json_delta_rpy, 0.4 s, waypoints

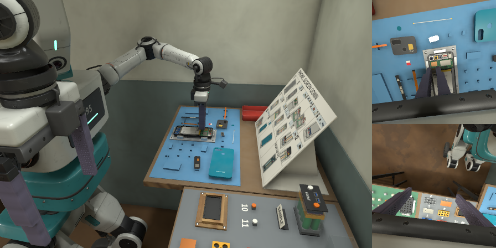R 292 -330 285, 0 0 -100, 0 100 0, 128. L 442 347 37, 0 0 -100, -4 -100 0, 14. Base. Camera 522 -582 568, -14 86 -49, 99 14 -3

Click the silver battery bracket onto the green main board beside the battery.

{"left": {"position": {"x": 0.0, "y": 0.0, "z": -3.0}, "grip": 0.15}}
